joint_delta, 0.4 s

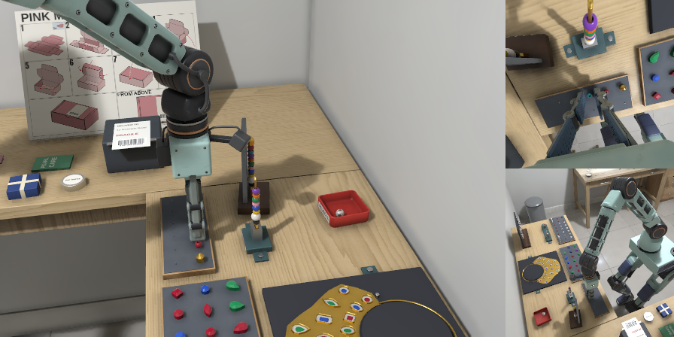R joints 15 35 34 105 -26 49 39, 500 96 34, -1 0 -100, -11 -99 1, 22. Torso joints 322. Base. Camera 404 -637 594, 22 82 -52, 96 -27 -2

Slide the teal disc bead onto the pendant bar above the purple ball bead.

R500500500500500500500484 B500500500
